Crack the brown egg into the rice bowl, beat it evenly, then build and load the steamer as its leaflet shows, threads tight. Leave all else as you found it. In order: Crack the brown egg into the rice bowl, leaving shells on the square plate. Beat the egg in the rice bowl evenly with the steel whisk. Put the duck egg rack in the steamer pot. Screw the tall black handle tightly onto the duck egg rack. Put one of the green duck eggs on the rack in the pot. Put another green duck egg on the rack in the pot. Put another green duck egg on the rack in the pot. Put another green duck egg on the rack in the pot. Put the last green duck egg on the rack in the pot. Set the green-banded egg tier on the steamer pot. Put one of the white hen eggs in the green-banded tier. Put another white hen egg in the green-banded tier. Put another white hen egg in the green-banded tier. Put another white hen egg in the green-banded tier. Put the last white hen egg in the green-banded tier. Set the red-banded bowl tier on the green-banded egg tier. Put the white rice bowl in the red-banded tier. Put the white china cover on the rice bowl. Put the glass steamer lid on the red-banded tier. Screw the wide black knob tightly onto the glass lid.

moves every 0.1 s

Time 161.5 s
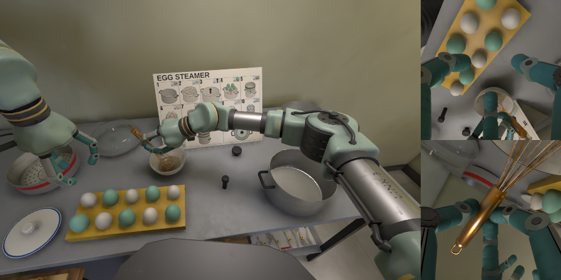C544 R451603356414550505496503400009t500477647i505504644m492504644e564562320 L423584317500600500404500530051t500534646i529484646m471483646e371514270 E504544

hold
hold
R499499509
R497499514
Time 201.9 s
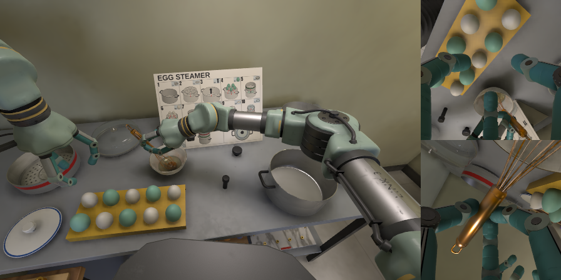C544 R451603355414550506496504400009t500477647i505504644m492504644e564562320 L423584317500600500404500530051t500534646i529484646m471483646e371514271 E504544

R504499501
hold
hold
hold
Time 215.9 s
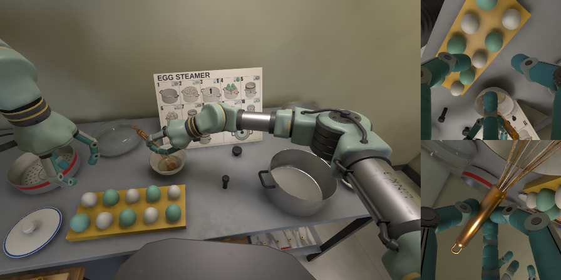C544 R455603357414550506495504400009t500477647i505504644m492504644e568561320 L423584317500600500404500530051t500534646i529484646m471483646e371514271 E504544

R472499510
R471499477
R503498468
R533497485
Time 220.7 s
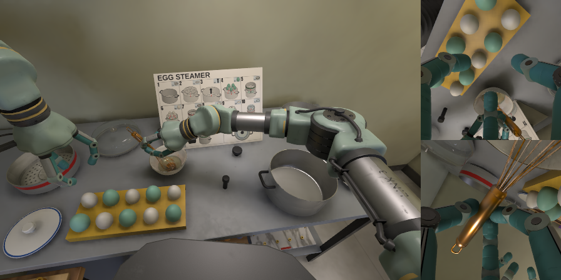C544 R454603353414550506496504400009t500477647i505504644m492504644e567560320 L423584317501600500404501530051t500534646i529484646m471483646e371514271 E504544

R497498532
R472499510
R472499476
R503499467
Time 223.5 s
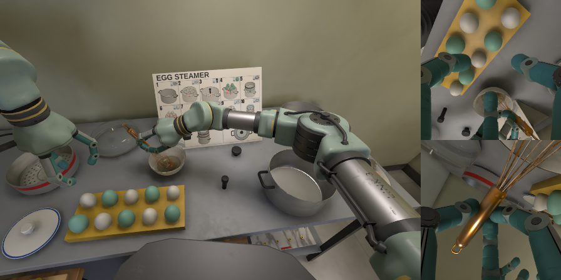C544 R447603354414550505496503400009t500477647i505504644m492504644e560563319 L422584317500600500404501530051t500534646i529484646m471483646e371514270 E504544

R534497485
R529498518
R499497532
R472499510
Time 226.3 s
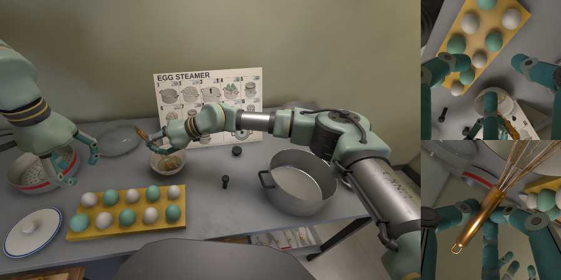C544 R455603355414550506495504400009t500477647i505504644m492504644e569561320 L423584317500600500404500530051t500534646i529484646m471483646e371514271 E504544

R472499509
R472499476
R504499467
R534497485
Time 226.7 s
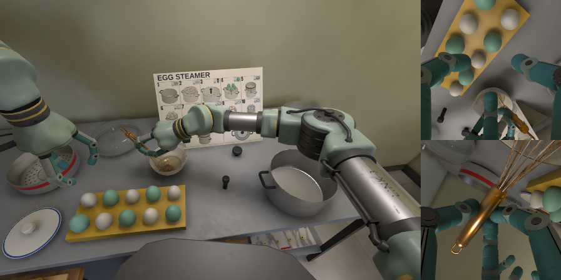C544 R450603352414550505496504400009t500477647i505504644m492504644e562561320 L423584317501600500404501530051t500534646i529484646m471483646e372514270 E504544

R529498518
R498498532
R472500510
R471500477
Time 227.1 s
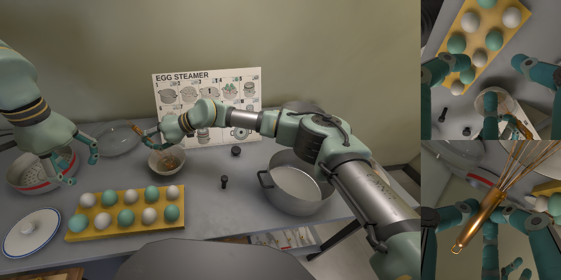C544 R448603359414550505496503400009t500477647i505504644m492504644e560564319 L422584317500600500405500530051t500534646i529484646m471483646e370514270 E504544

R503499468
R533496485
R529497518
R499497532
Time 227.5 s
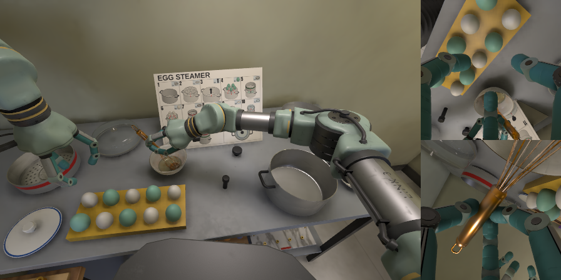C544 R455603357414550506495504400009t500477647i505504644m492504644e568561320 L423584317500600500404500530051t500534646i529484646m471483646e371514271 E504544

R472500510
R471500477
R502499467
R533496485
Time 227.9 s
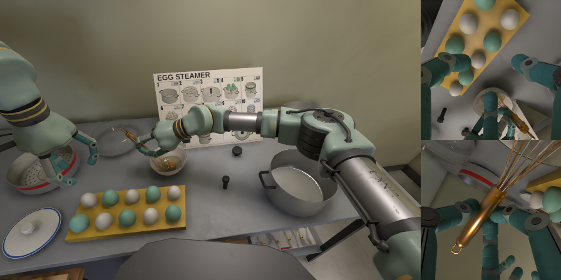C544 R450603352414550505496504400009t500477647i505504644m492504644e562561320 L423584317501600500404501530051t500534646i529484646m471483646e372514270 E504544

R529497518
R499498532
R472500510
R471500477
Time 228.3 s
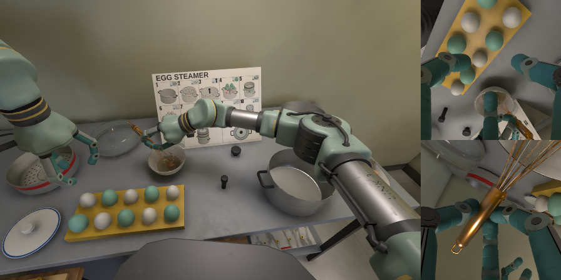C544 R448603359413550505496503400009t500477647i505504644m492504644e560564319 L422584317500600500405500530051t500534646i529484646m471483646e370514270 E504544

R503499467
R533496485
R529497518
R499497533
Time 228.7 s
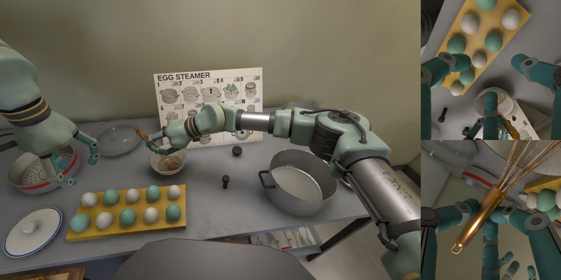C544 R455603357414550506495504400009t500477647i505504644m492504644e568561320 L423584317500600500404500530051t500534646i529484646m471483646e371514271 E504544

R472500510
R471500476
R502499467
R533496485
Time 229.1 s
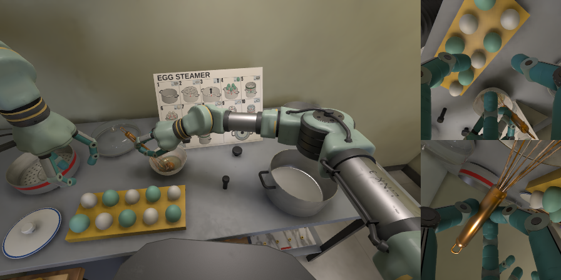C544 R447604352414550505496503400009t500477647i505504644m492504644e562561320 L423584317501600500404501530051t500534646i529484646m471483646e371514270 E504544

R529497518
R499498532
R473500510
R471500477
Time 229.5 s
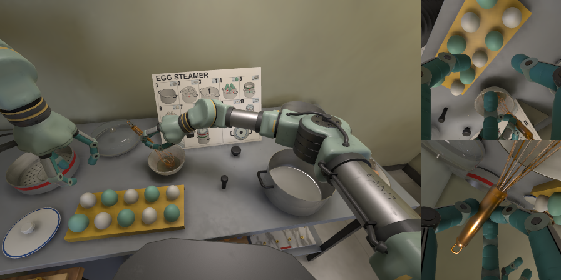C544 R448603359413550505496503400009t500477647i505504644m492504644e560564319 L422584317500600500405500530051t500534646i529484646m471483646e370514270 E504544

R503499468
R533496485
R529497518
R499498532
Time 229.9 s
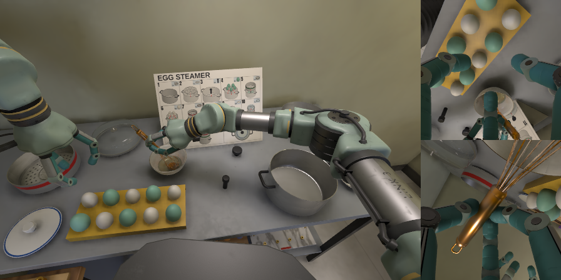C544 R455603357414550506495504400009t500477647i505504644m492504644e568561320 L423584317500600500404500530051t500534646i529484646m471483646e371514271 E504544

R475500512
R473500481
R492498474
R510497489
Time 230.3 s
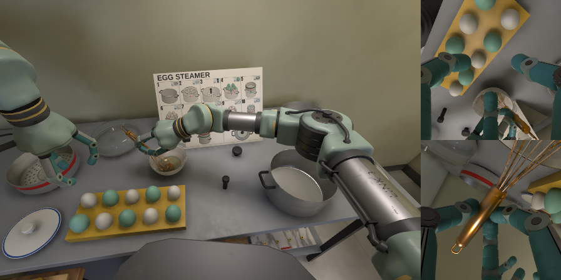C544 R448603354414550505496503400009t500477647i505504644m492504644e562562320 L423584317501600500404501530051t500534646i529484646m471483646e372514270 E504544

R517497504
hold
R504499501
hold
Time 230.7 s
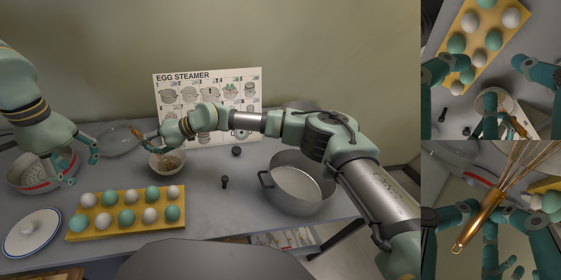C544 R451603356414550505496503400009t500477647i505504644m492504644e563562320 L423584317500600500405500530051t500534646i529484646m471483646e370514270 E504544

hold
hold
hold
hold
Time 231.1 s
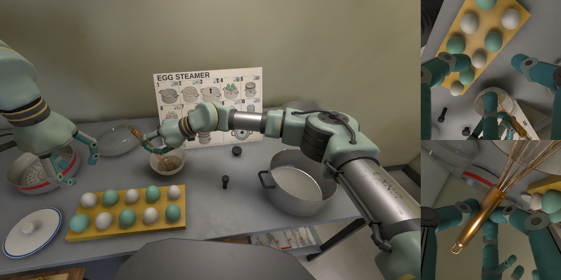C544 R451603356414550505496504400009t500477647i505504644m492504644e564562320 L423584317500600500404500530051t500534646i529484646m471483646e371514270 E504544

hold
hold
hold
hold
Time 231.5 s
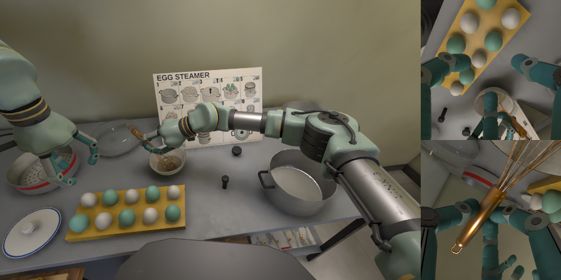C544 R451603356414550505496503400009t500477647i505504644m492504644e564562320 L423584317500600500404500530051t500534646i529484646m471483646e371514270 E504544

hold
hold
hold
hold
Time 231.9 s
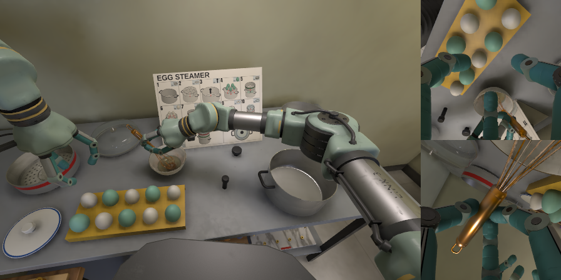C544 R451603356414550505496503400009t500477647i505504644m492504644e564562320 L423584317500600500404500530051t500534646i529484646m471483646e371514270 E504544

hold
hold
hold
hold
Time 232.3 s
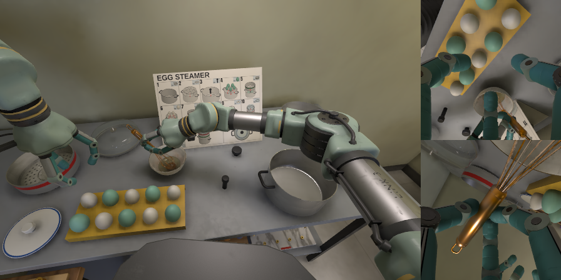C544 R451603356414550505496503400009t500477647i505504644m492504644e564562320 L423584317500600500404500530051t500534646i529484646m471483646e371514270 E504544

R499500511
R496501518
R488501502
R486500477
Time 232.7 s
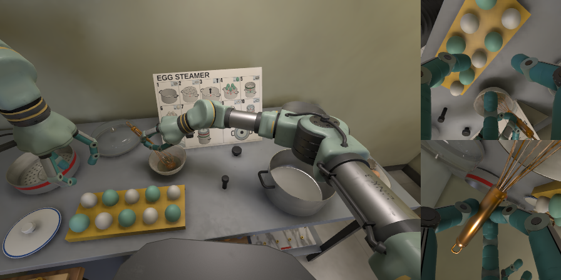C544 R448604358414550505496503400009t500477647i505504644m492504644e560564319 L423584317500600500404500530051t500534646i529484646m471483646e371514270 E504544

R508499472
R533497489
R526497519
R497498532
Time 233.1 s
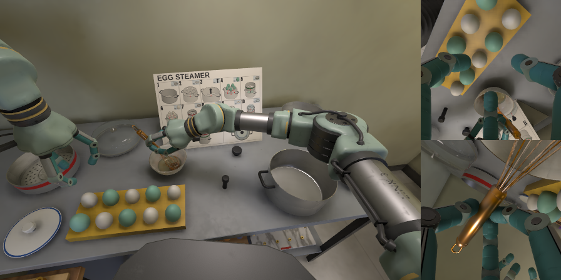C544 R455604356414550506495504400009t500477647i505504644m492504644e568562320 L423584317500600500404500530051t500534646i529484646m471483646e371514271 E504544

R472500510
R472499477
R504498468
R534497485
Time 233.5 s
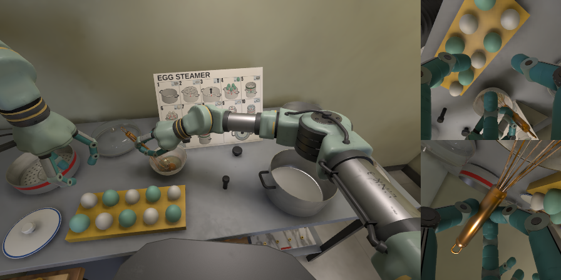C544 R449604353414550505496504400009t500477647i505504644m492504644e562562320 L423584317501600500404501530051t500534646i529484646m471483646e372514270 E504544

R529498518
R498499532
R471499510
R471499477
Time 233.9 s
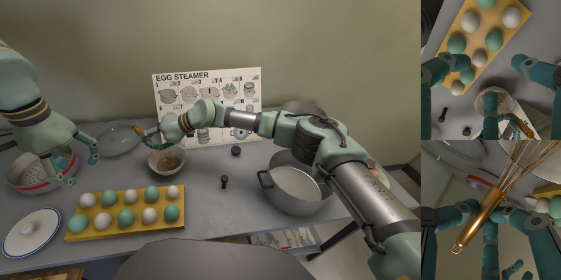C544 R448604360414550505496503400009t500477647i505504644m492504644e559565319 L422584317500600500405500530051t500534646i529484646m471483646e370514270 E504544

R503498467
R534497485
R529497518
R499498532
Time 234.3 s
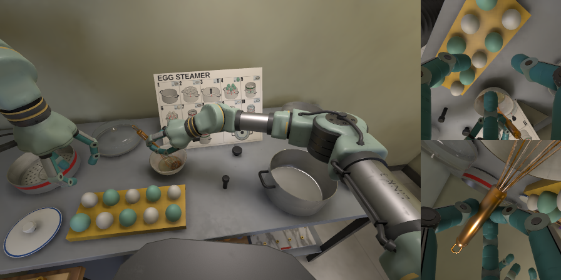C544 R455604358414550506495504400009t500477647i505504644m492504644e567563320 L423584317500600500404500530051t500534646i529484646m471483646e371514271 E504544

R472499510
R471499477
R503499468
R533497485
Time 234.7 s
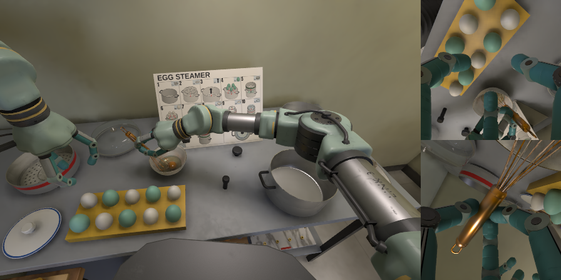C544 R449604353414550505496503400009t500477647i505504644m492504644e561562320 L423584317501600500404501530051t500534646i529484646m471483646e372514270 E504544

R529497518
R499498532
R473499510
R472500477
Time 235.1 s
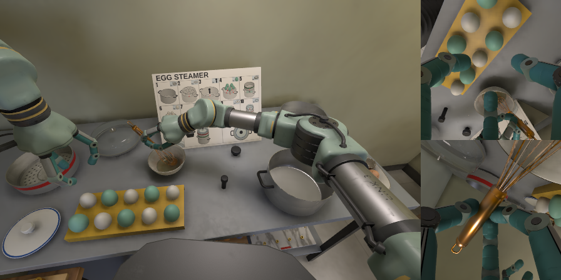C544 R448604360414550505496503400009t500477647i505504644m492504644e559565319 L422584317500600500405500530051t500534646i529484646m471483646e370514270 E504544

R503499467
R533497484
R528497518
R499498533
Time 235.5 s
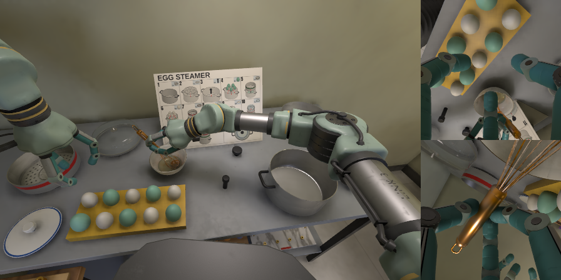C544 R455604358414550506495504400009t500477647i505504644m492504644e567563320 L423584317500600500404500530051t500534646i529483646m471483646e371514271 E504544

R472499510
R472499477
R503498467
R533497485
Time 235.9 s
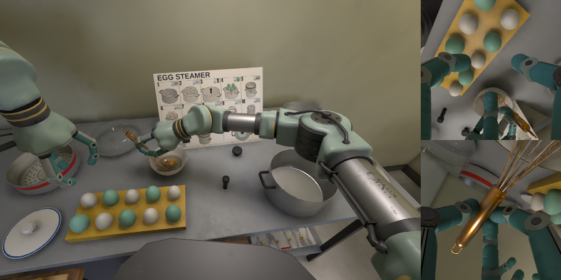C544 R447604354414550505496503400009t500477647i505504644m492504644e561562319 L423584317501600500404501530051t500534646i529484646m471483646e371514270 E504544

R529497518
R499499532
R472500510
R471499477
